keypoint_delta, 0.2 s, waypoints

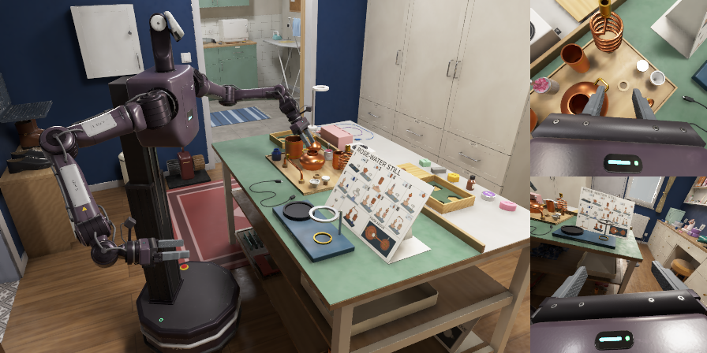R -265 670 883, 93 18 31, 35 -32 -88, 110. L 199 674 1707, 51 82 -27, -47 0 -88, 47. Base. Camera 1634, -1 45 89, 100 3 0

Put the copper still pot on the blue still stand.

R500500500500500499500500499 L500492531489501470517501540 B500500500
